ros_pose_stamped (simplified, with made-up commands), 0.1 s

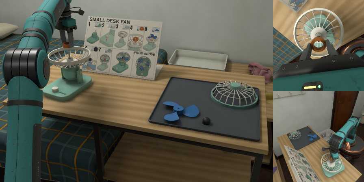R 838 429 1003, 0 -1 -100, -25 -97 1, 47. Base. Camera -206 -525 1506, 76 43 -49, 48 -88 -2
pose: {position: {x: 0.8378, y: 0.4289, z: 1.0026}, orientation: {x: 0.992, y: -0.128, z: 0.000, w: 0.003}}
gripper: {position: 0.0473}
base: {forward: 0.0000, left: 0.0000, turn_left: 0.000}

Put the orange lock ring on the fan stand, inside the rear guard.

pose: {position: {x: 0.8373, y: 0.4296, z: 0.9965}, orientation: {x: 0.992, y: -0.127, z: 0.000, w: 0.001}}
gripper: {position: 0.0376}
base: {forward: 0.0002, left: 0.0001, turn_left: 0.000}
